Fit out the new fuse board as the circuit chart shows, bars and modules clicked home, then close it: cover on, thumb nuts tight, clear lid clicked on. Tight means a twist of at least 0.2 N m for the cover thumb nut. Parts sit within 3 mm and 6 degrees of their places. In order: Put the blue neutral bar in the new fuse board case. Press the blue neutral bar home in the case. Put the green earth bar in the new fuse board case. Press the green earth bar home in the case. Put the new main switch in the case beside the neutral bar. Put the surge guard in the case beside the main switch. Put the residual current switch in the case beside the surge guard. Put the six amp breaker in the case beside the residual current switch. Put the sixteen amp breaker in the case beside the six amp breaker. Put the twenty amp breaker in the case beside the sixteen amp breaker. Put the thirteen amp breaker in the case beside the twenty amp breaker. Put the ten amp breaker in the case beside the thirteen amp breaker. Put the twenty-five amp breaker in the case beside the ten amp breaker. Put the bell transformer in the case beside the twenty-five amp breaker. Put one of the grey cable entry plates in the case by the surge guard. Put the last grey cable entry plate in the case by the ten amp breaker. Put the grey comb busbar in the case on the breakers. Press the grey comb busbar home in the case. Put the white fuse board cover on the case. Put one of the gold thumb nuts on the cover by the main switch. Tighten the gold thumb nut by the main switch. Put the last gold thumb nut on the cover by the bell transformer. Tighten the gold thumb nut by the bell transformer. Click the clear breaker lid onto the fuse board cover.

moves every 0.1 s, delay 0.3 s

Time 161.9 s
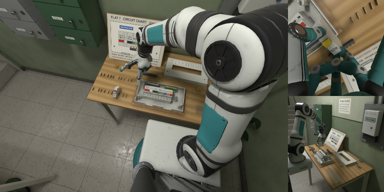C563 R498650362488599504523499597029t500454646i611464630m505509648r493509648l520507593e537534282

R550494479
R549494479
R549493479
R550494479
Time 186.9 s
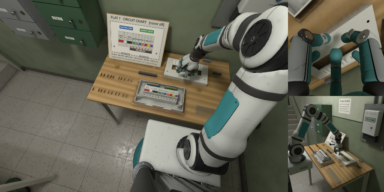C563 R566664374492599514523488596049t500470646i529490646m526536646r513482603l457486646e558536289

B488457499
B486450499
B485449500
B486452500
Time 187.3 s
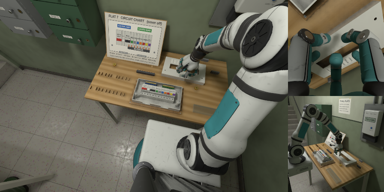C563 R567664374492599514523488596048t500470646i529490646m526536646r512483595l457486646e559536288

B488458499
B491469499
B495482500
hold
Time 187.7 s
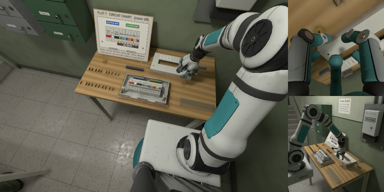C563 R566664374492599515524488596048t500470646i529490646m526536646r512483593l457486646e557536289

hold
hold
hold
hold
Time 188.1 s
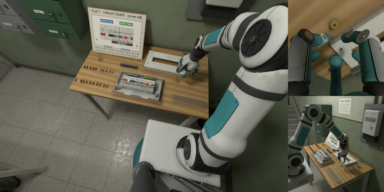C563 R565664375491599515523488596048t500470646i529490646m526536646r512483593l457486646e556536290

hold
hold
hold
R504501508500498499500
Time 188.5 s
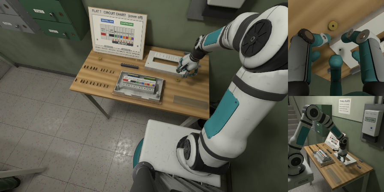C563 R566664374492599514523488596048t500470646i529490646m526536646r512483593l457486646e558536289

R508502519500495498500
R512505529500492497500
R515506535501490496500
R516507540501489495500
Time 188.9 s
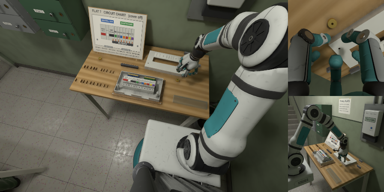C563 R567665377492599514521488597048t500470646i529490646m526536646r512483593l457486646e558537291

R517508542501489495500
R517508543502489495500
R518508543502488495500
R518508544502488495500
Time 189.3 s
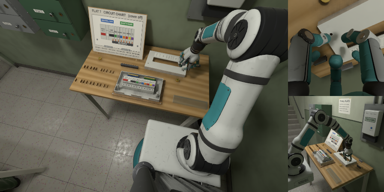C563 R573668394497599513505487599048t500470646i529490646m526536646r512483593l457486646e560544302

R518508544503489495500
R518508543503489495500
R517508542503489495500
R515507536503490496500
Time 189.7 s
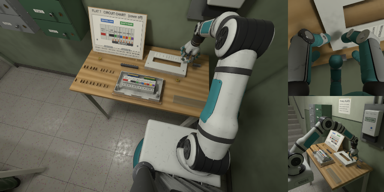C563 R581672413501599515486485598048t500470646i529490646m526536646r512483593l457486646e563557315

R511506527503492497500
R507506517503495498500
R504506509502497498500
R503503503
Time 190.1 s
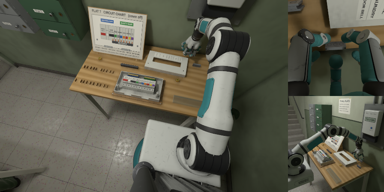C563 R588676430505598518470484594048t500470646i529490646m526536646r512483593l457486646e566573326

R501500500
hold
hold
R500504498
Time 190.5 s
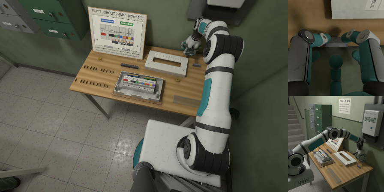C563 R590678434506598520466483592048t500470646i529490646m526536646r512483593l457486646e567578329

R500509498
R500512498
R501512499
R501511498
R501507498
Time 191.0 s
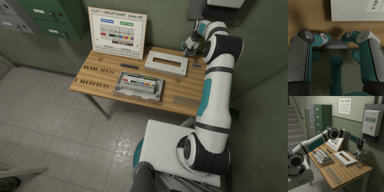C563 R589680434506598520466483592048t500470646i529490646m526536646r512483593l457486646e567579329

R500503499
hold
hold
hold
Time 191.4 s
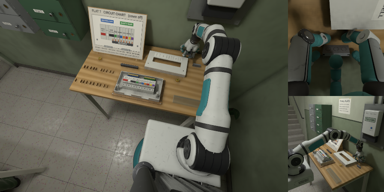C563 R589685434506598520466483592048t500470646i529490646m526536646r512483593l457486646e567581330

Rm493490500l512504500
hold
hold
Rm496495500l506502500
Rm493493498l509503499
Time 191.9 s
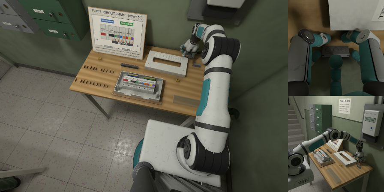C563 R589686434506598520466483592044t500470646i529490646m523532647r512483593l462488646e567582330

Rm491490497l512505498
Rm488488495l515506496
Rm487486494l517508494
Rm485486492l518509492
Rm484486492l518510492
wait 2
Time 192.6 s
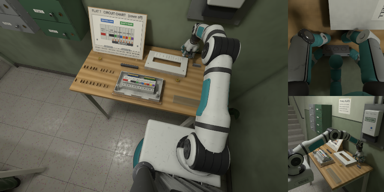C563 R589685434506598520466483592041t500470646i529490646m522528648r512483593l467488648e567582330

R501487498
R500475497
R497466489
R493466478
R489476465500499500500
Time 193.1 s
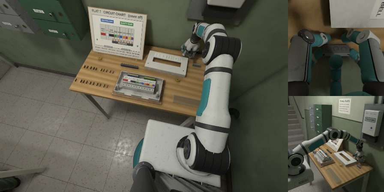C563 R589682434506598521466483592041t500470646i529490646m522528648r512483593l467487648e567581330

R485491453
R484500448499499500500
R483502447
R483502447
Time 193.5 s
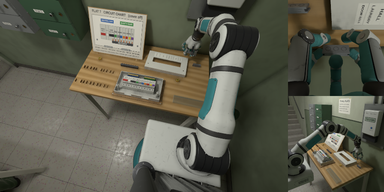C563 R585671423506598521465482592041t500470646i529490646m522528648r512483593l467487648e565565322

R483502448499499501500
R483503448
R483503448499499500500
R483502447
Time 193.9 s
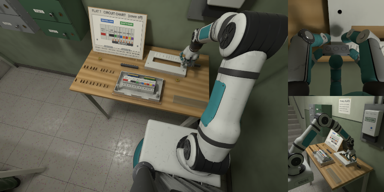C563 R577672400506598521464483592041t500470646i529490646m522528648r512483593l467487648e561550309

R483503447499499500500
R483504448
R484506451
R488513462500499500500
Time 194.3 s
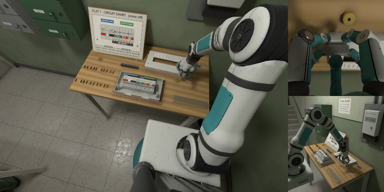C563 R569674377506598520463483591041t500470646i529490646m522528648r512483593l467487648e557540296

R492519475
R497518487499499501500
R500514495
R501507499
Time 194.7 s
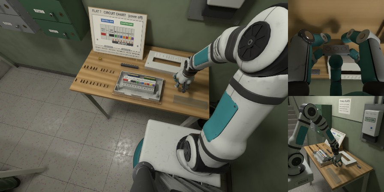C563 R563678359506598520462483591041t500470646i529490646m522528648r512483593l467487648e554534287

hold
hold
hold
R500501499
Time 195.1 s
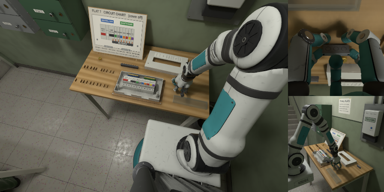C563 R562684357505598520461484591041t500470646i529490646m522528648r512483593l467487648e554536290

R500503499501500499500
R501504499
R501503499
R501502499
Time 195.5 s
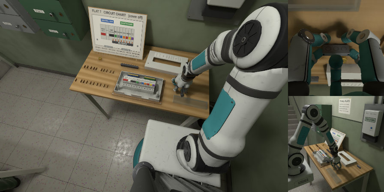C563 R562684357505598520461484591041t500470646i529490646m522528648r512483593l467487648e554536290

R500501499
hold
R501501499
hold
hold
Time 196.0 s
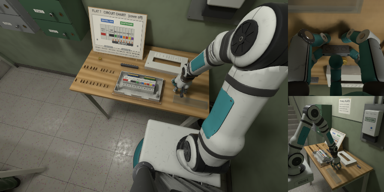C563 R562686357506598521461483591041t500470646i529490646m522528648r512483593l467487648e554537292

R501499499
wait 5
Rm508511500l487496500
hold
Rm508510499l488496499
Rm505506499l492498499
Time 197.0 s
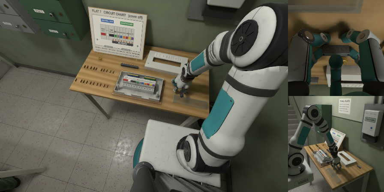C563 R562685357506598520461483591041t500470646i529490646m522528648r512483593l467487648e554537292

Rm500501499l499501499
Rm498499500l502502500
Rm497498500l503502500
hold
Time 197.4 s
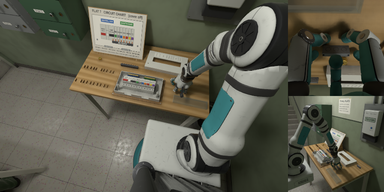C563 R562686357506598520461483591050t500470646i529490646m530538647r512483593l454484647e554537292

hold
R501492499
R501485500
R501481501
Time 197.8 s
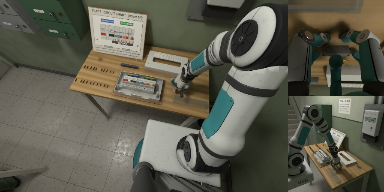C563 R562686357506598520461483591048t500470647i529490646m527537647r512483593l457486647e554537292

R501480502
R501484501
R501489500
hold
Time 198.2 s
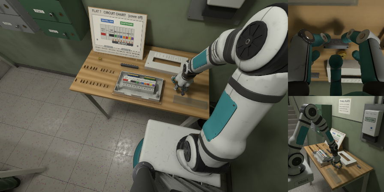C563 R562679358506598521461483591048t500470647i529490646m527536647r512483593l457486647e554535288

R501498499
R501499499
hold
Rt500510500i512497500m494492500r499501510l487496500
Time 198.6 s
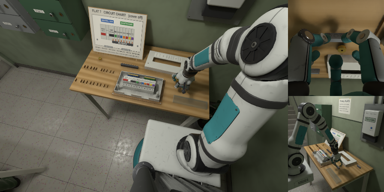C563 R562676359506598520461483591048t500470647i529490646m527536647r512483593l457486647e554533284

Ri517495502m494493503r497504515l482494500
Ri517495502m494493502r495507517l483495499
Ri517494501m494491501r494508517l490497499
Ri516495499m492489498r494509516
Ri515495498m492488498r493510516
Rr492511515
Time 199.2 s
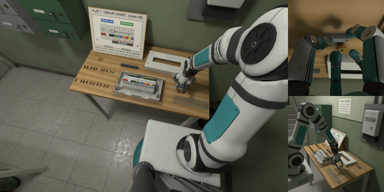C563 R562676359506598520461483591034t500479647i543486648m522530649r510486606l442481647e554533284

Rr491512514
Rr491512512
Rr493510510
Rr495507508
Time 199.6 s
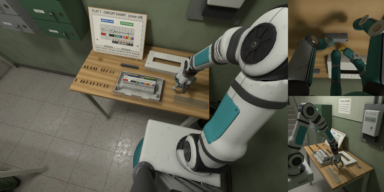C563 R562676359506598520461483591015t500480647i560481647m514518647r502497625l439480646e554533284

Rr496505506
Rr497505505
Rr497505505
R501500499500505501500r497504505
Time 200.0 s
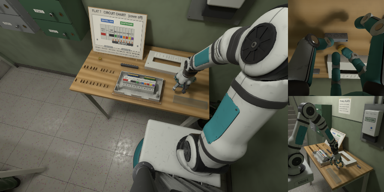C563 R562676359506598520461483591019t500480647i562480646m512517647r493509639l439480646e554533284

R501500500499510502500r498503503
R501500500499512502500
R501500500499511502500
R501501500498511503500
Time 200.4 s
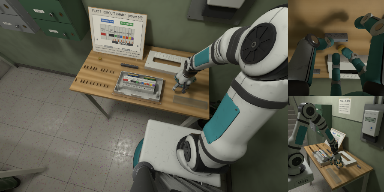C563 R563676359506598520464483592024t500480647i562480646m512517647r489515645l438480646e554533284

R501501500498511503500
R501500500499511502500
R501500500499512502500
R501500500499513503500
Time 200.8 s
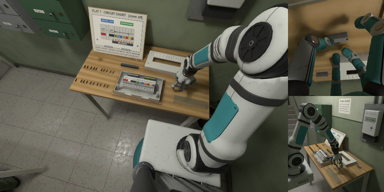C563 R563676359506598517481485597025t500480647i562480646m512517647r488516646l438480646e554534286

R501500500500513503500
R501501500500514503500
R501501500499514503500
R501500500499511503500
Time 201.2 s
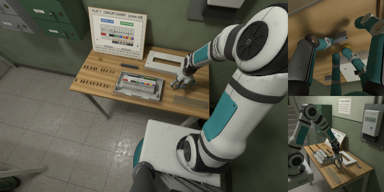C563 R563677359505599514500486599025t500480647i562480646m512517647r488516647l438480646e554535288

R502499500500507502500
R502499499500504501500
hold
hold
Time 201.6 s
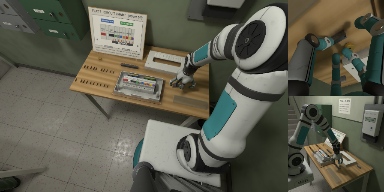C563 R563677360503599512520488597025t500480647i562480646m512517647r488516647l438480646e555536289

R500504499
R500509499
R500513499
R501514499
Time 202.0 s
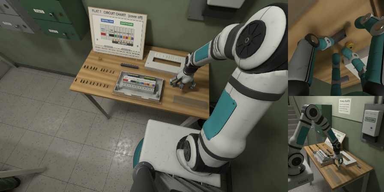C563 R563677360503599512524488596025t500480647i562480646m512517647r488516647l438480646e555536289

R501511499
R501507498
hold
R501500499
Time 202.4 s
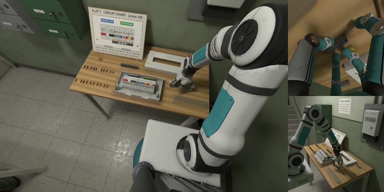C563 R563683360503599512523488596025t500480647i562480646m512516647r488516647l438480646e555538293

hold
hold
Rt500509500m496495500r503495500
Rt500510500
hold
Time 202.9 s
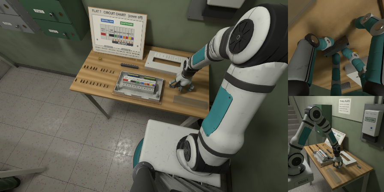C563 R563685360503599512523488596025t500480647i562480646m512516647r488516647l438480646e555539295

Rr502498500
Rt500504499m498498499r502498499
Rt500506499m498497498r503497499
Rt500507498m497496497r503496498
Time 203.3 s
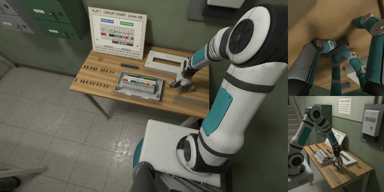C563 R563685360503599512523488596013t500488647i562480646m509513647r491513647l438480646e555539295

Rt500507497m497494497r503494498
Rt500507495m497493496r503493497
Rm497492496r503492496
hold
